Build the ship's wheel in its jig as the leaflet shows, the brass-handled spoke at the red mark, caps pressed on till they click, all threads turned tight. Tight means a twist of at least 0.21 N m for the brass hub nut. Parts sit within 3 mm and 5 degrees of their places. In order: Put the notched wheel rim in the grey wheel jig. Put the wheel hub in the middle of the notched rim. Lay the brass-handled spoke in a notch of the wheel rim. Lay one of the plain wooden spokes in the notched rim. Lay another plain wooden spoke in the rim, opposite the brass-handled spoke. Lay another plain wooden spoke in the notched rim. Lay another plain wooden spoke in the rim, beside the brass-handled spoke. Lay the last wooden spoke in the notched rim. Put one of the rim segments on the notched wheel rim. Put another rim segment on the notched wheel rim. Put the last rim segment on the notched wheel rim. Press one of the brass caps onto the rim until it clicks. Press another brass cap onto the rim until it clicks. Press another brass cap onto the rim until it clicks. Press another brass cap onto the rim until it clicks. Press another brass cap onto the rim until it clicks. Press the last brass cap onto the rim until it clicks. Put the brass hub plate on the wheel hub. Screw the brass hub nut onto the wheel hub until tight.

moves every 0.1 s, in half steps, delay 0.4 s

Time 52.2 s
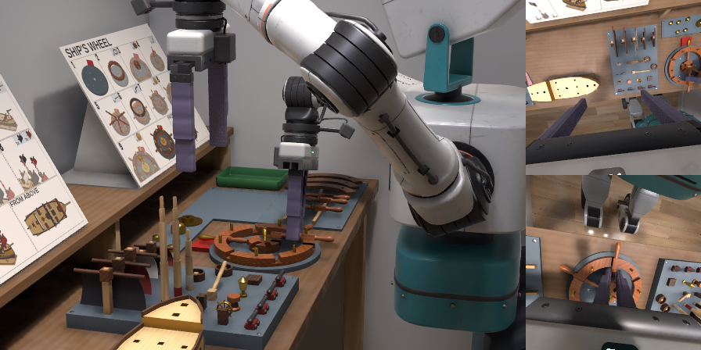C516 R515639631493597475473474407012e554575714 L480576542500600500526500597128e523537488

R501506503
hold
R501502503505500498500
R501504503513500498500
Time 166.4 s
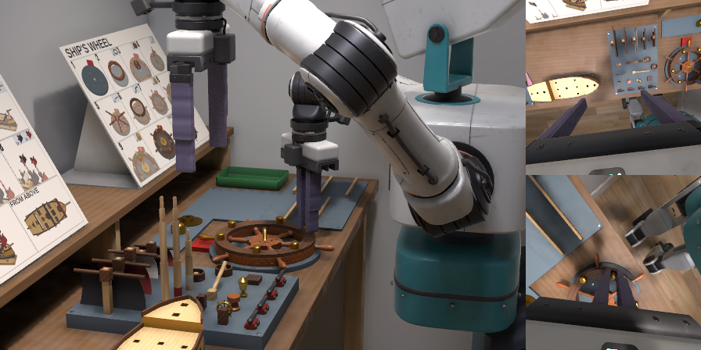C516 R522638642500600500549500413014e551575712 L480576542500600500526500597128e523537488

R500500500
R500504500500500500510
hold
hold
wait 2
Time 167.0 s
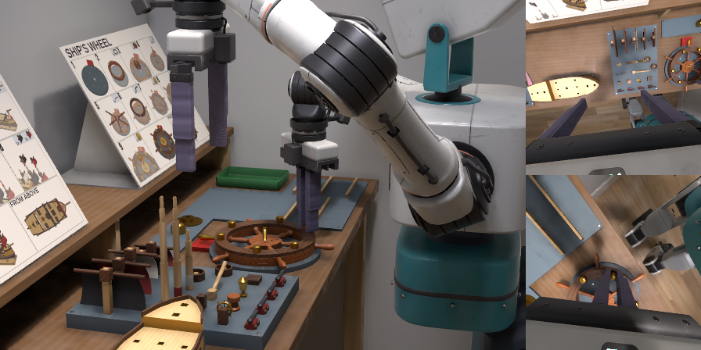C516 R522638642500600500549500413014e551575712 L480576542500600500526500597128e523537488

hold
R500498500
R499482502
R493466505500494500514
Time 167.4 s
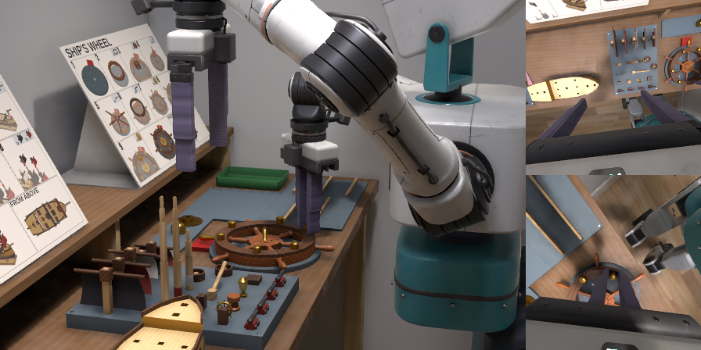C516 R522638642500600500549500413024e551575712 L480576542500600500526500597128e523537488

R467464518501476498500
R442470532501452498500
R423480545504426497500e487502491
R412492552506408497500e482504488
R408498555506398497500e478508486
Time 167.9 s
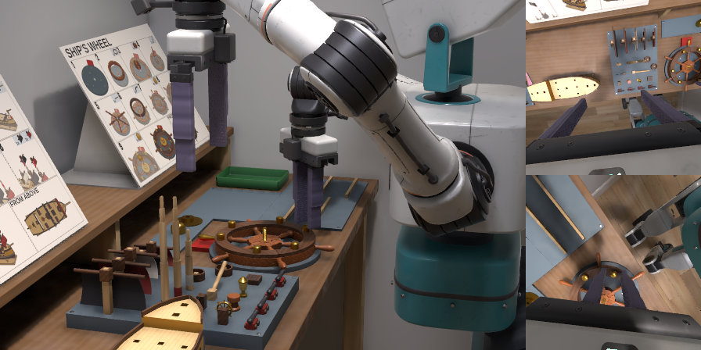C516 R520633643500600500552500415038e551573711 L480576542500600500526500597128e523537488

R407500554507396499500e478510486
R404500555506396501500e477506483
R404502555507396504500
R404502555507398504500
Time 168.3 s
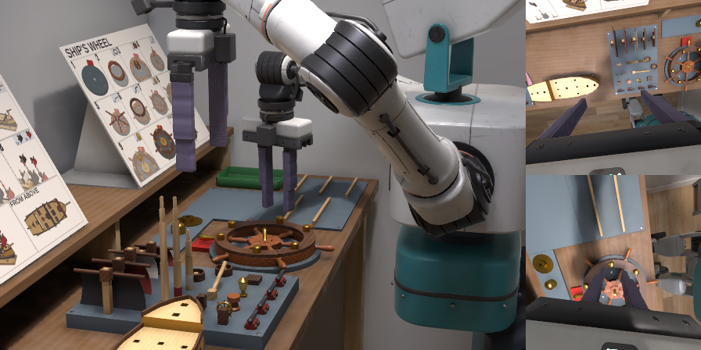C516 R503630653502600503591499458038e547574709 L480576542500600500526500597128e523537488

R405502553506400506500
R410508548506414506500
R421512541505434507500
R443518528503462506500
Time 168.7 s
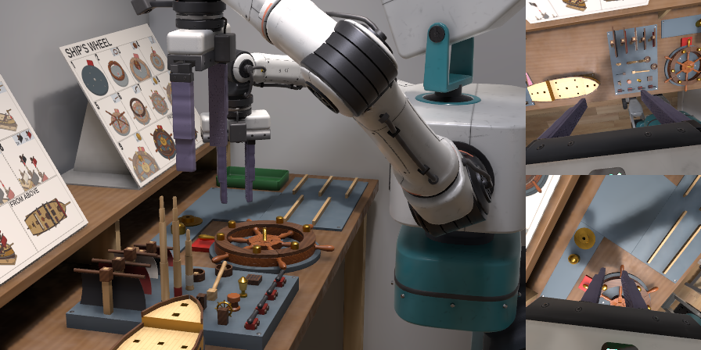C516 R483630665498600507594499534038e542576705 L480576542500600500526500597128e523537488

R467520518503486504500
R485518507
R495512502
R500506500
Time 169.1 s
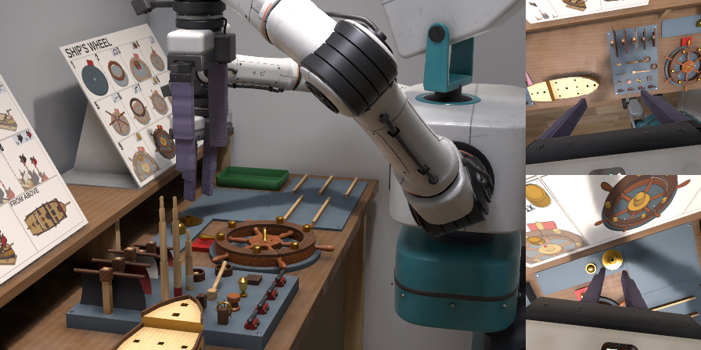C516 R466631674492599507563500577038e538577702 L480576542500600500526500597128e523537488

R500504500
hold
hold
hold
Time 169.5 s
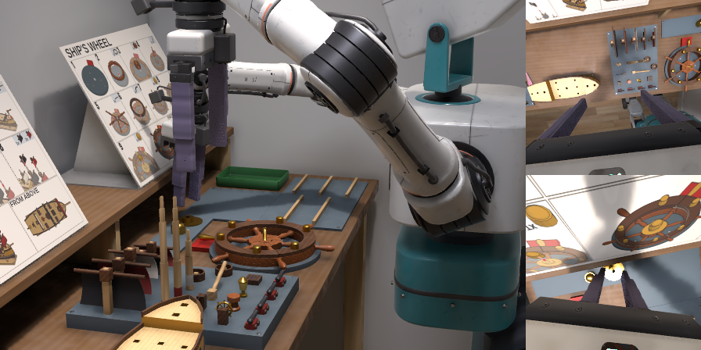C516 R462635677490599507558500581038e537579700 L480576542500600500526500597128e523537488

R502508501
R504518502
R502528501
R500530500
R500526500
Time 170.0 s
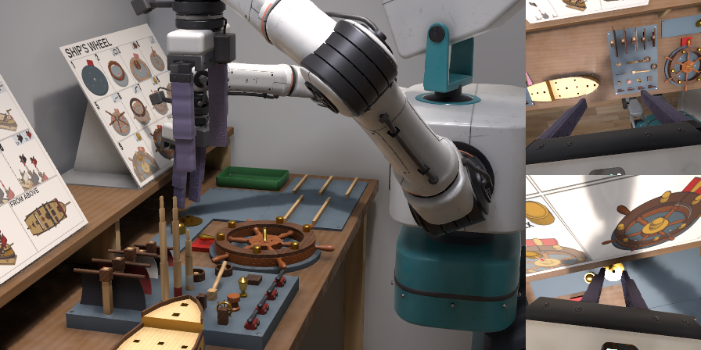C516 R462635676490599507558500581038e537579701 L480576542500600500526500597128e523537488

R500520500
R500514500
R500510500
hold
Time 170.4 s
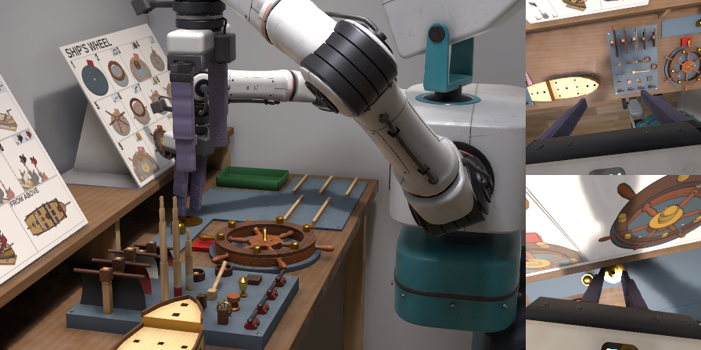C516 R462641677490599507558500581038e537582701 L480576542500600500526500597128e523537488

hold
R500498500500500500462
hold
hold
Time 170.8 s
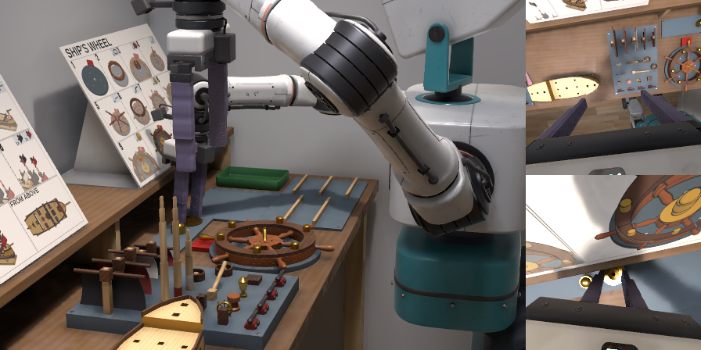C516 R462644677490599507559500581038e538583702 L480576542500600500526500597128e523537488

R500500500
hold
hold
hold
hold
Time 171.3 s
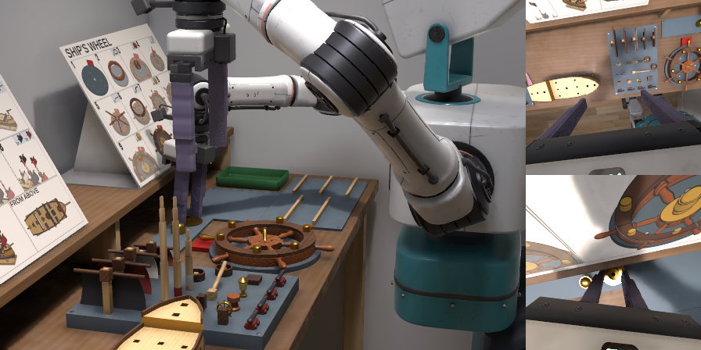C516 R462644677490599507559500581025e538583701 L480576542500600500526500597128e523537488

R500482500
R503460499
R512438486
R527430471
R549446447
R568468426
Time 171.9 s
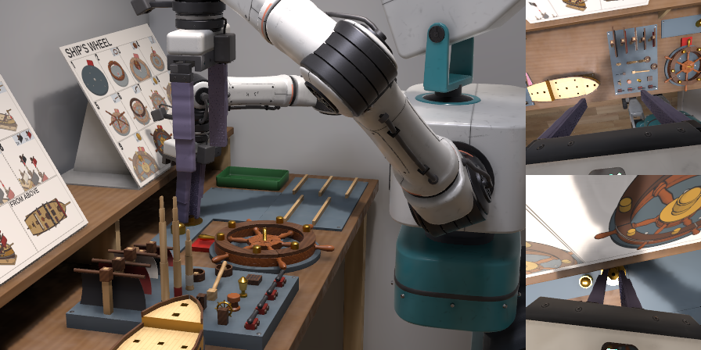C516 R462643677490599507559500581025e538582701 L480576542500600500526500597128e523537488

R578486415e511488508
R582494413e505488503
R585500412e499490497
R582502413
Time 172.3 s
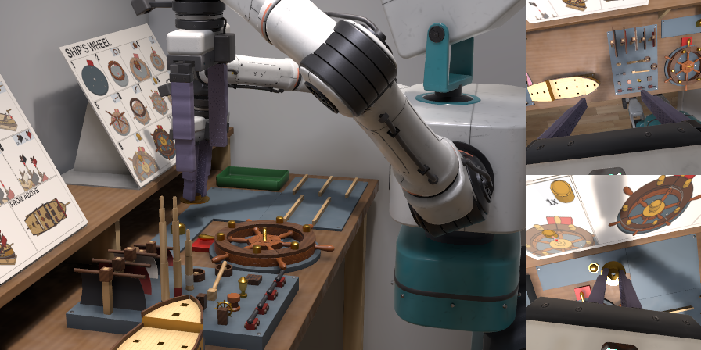C516 R468630670489599507559500581025e539577702 L480576542500600500526500597128e523537488

R574504420
R563506432
R548508451
R531510469
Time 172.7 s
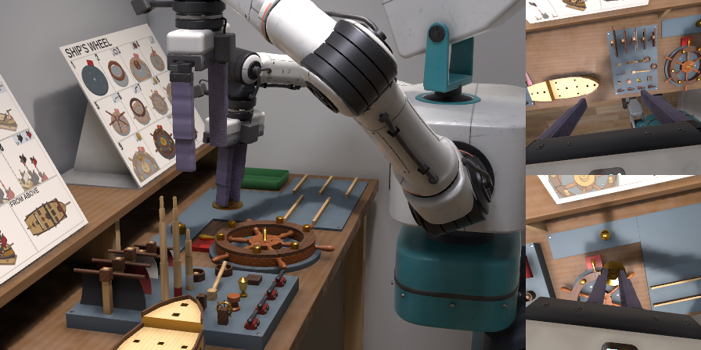C516 R486628652489599508559500581025e540574703 L480576542500600500526500597128e523537488

R514512483
R504512493
R500508500
R500504500
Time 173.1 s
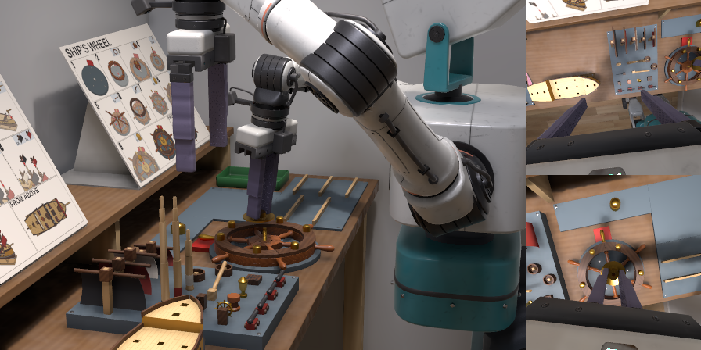C516 R500629636489599508559500581025e537573699 L480576542500600500526500597128e523537488

hold
hold
hold
hold
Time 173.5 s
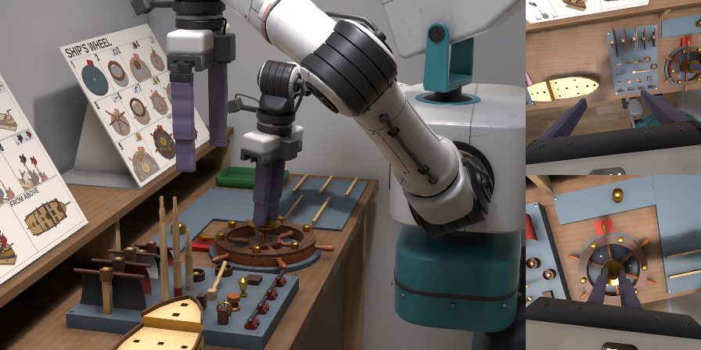C516 R501631635490599507559500581025e537574699 L480576542500600500526500597128e523537488

hold
R499502502
R499506502
R499508502
R500510500
R500512500
R500514500
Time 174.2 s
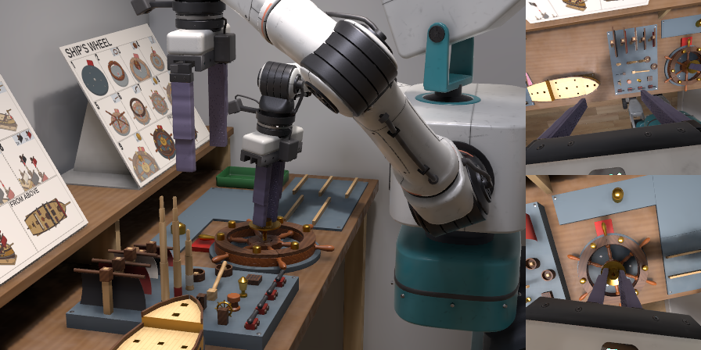C516 R501632635490599507559500581025e536575699 L480576542500600500526500597128e523537488

R500518500
R500518500
R500516500
R500512500
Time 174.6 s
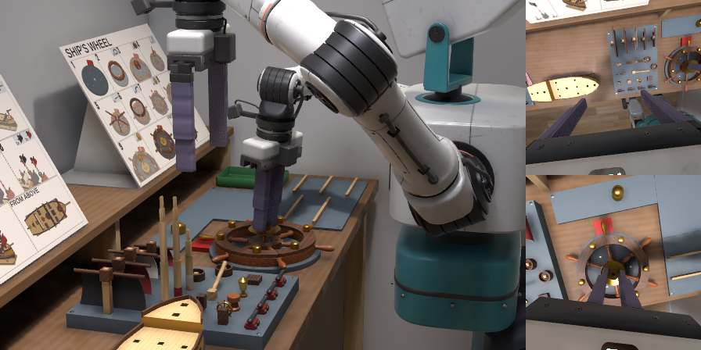C516 R501634635490599507559500581025e536576699 L480576542500600500526500597128e523537488

R500508500
R500504500
R500502500
hold
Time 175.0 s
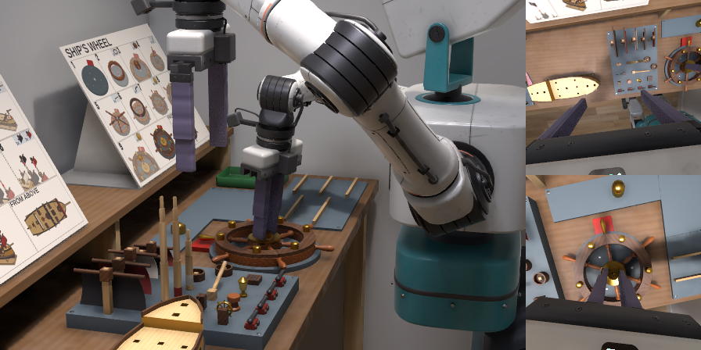C516 R501638635490599507559500581025e536578699 L480576542500600500526500597128e523537488

hold
R500502500498500499511
hold
R500502500500500500500
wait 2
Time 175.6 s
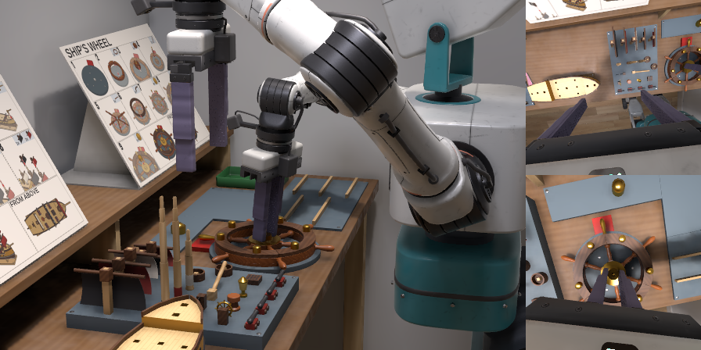C516 R501639635490599507559500581025e536578700 L480576542500600500526500597128e523537488

hold
R500490500
R500470500
R484460509500496500506
R456462526500490500500
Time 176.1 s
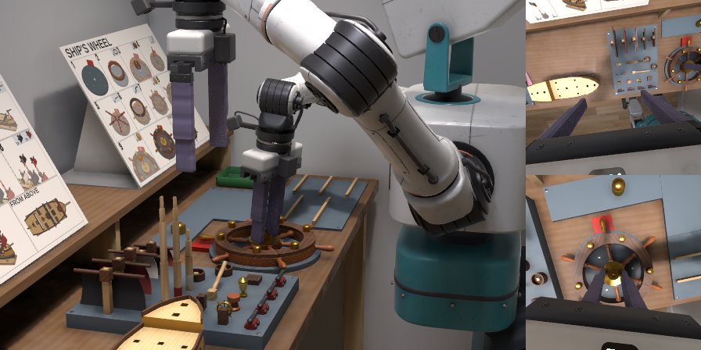C516 R501639635490599507559500581036e536578700 L480576542500600500526500597128e523537488

R426470544500482500500
R406484556501474498500
R396496561501470498500
R392502564500468500500e489502487
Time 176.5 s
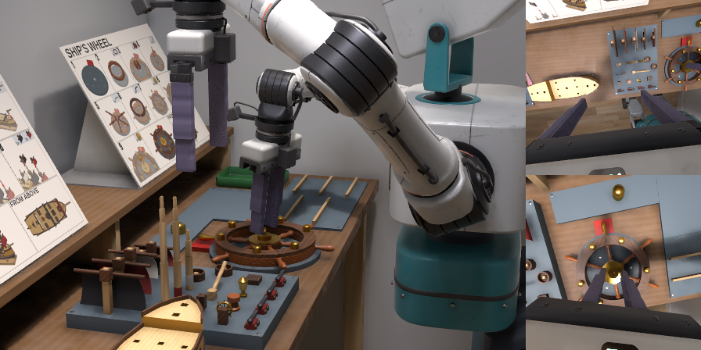C516 R498633637490599507557500582038e537576700 L480576542500600500526500597128e523537488

R397504562499470502500
R407508554499476502500
R430516541502484501500
R454522525504492502500
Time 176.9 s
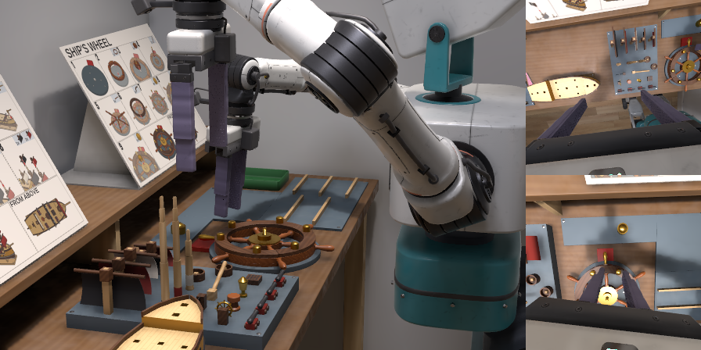C516 R478630649491599504539500592042e535576698 L480576542500600500526500597128e523537488

R477522513
R491516504
R497510501499500502500
hold
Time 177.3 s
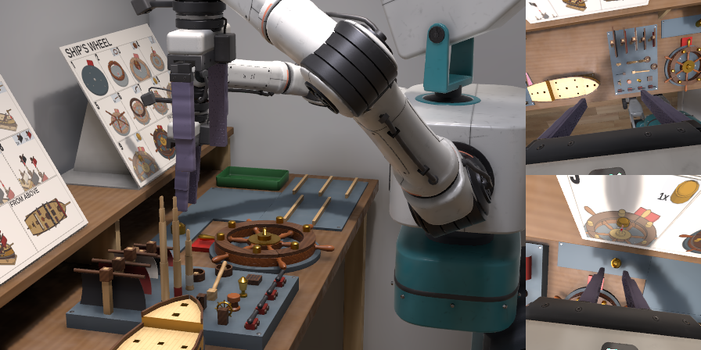C516 R460632659491600502525500597042e531578693 L480576542500600500526500597128e523537488

hold
hold
R501510498502486501500
R503522499502476501500
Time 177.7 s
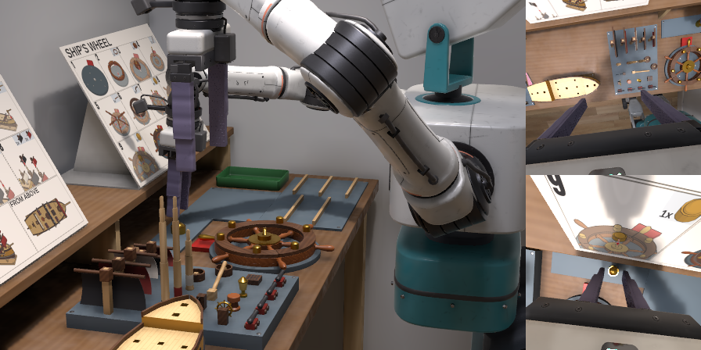C516 R458635661490600502524500597042e531579693 L480576542500600500526500597128e523537488

R504530502500482500500
R502532501
R500528500
R500522500
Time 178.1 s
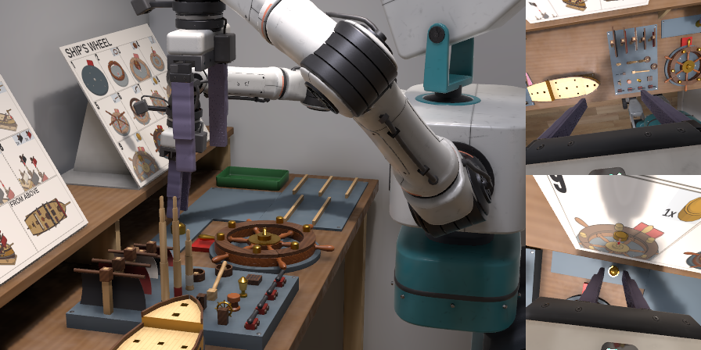C516 R459636660489599502517500598042e532580694 L480576542500600500526500597128e523537488

R500516500
R500508500
R500504500
hold
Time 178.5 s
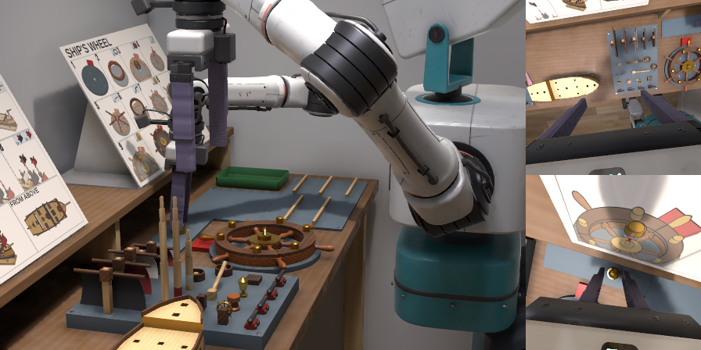C516 R459643660490599501512500599042e532583695 L480576542500600500526500597128e523537488

R500500500500500500460
R500498500500500500460
R500498500500500500460
hold
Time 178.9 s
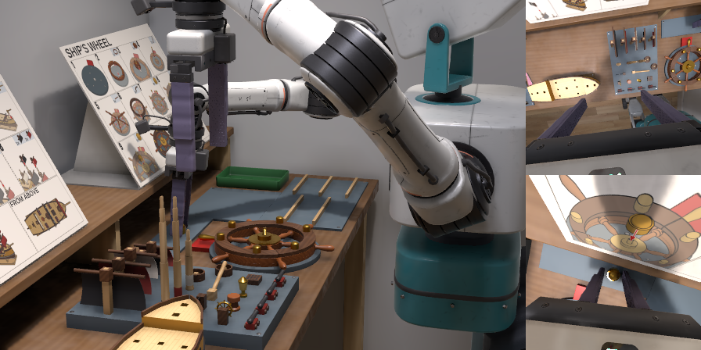C516 R459644660490599501512500599042e532584695 L480576542500600500526500597128e523537488

hold
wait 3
R500500500500500500469
hold
hold
